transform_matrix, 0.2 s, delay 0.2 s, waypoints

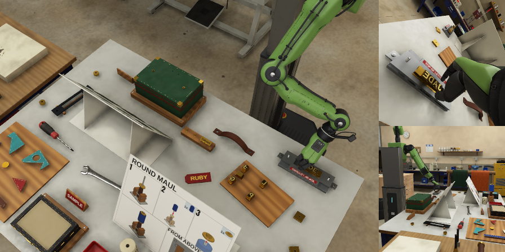R 215 -459 863, -27 1 -96, -1 -100 -1, 19, tips 15 24 124, 15 73 125, 6 43 73, -10 41 65. Base. Camera 299 -1315 2150, -34 47 -81, 82 58 -1
matrix: 0.962 -0.011 -0.273 0.215 -0.008 -1.000 0.015 -0.459 -0.273 -0.012 -0.962 0.863; gripper: 0.019; thumb: 0.015 0.024 0.124; index: 0.015 0.073 0.125; middle: 0.006 0.043 0.073; ring: -0.010 0.041 0.065
base: 0.000 0.000 0.000

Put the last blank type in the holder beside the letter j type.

matrix: 0.950 0.161 -0.267 0.216 0.135 -0.984 -0.116 -0.488 -0.281 0.074 -0.957 0.906; gripper: 0.020; thumb: 0.015 0.023 0.124; index: 0.015 0.071 0.125; middle: 0.006 0.044 0.074
